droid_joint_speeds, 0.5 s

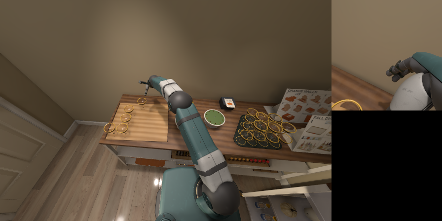R joints -29 61 54 22 37, 743 419 233, 0 41 -91, 100 1 1, 96, tips 15 -10 123, 21 104 125, 4 103 125. Torso joints 671. Base. Camera 16 181 858, 63 6 -77, 10 -100 0

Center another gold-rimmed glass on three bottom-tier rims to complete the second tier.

[-0.12, 0.40, -0.32, -0.09, 0.07, 0.00, 0.000, 0.000, 0.000, 0.000, 0.000, 0.000, 0.000, 0.000, 0.000, 0.000, 0.000, 0.000, 0.000]
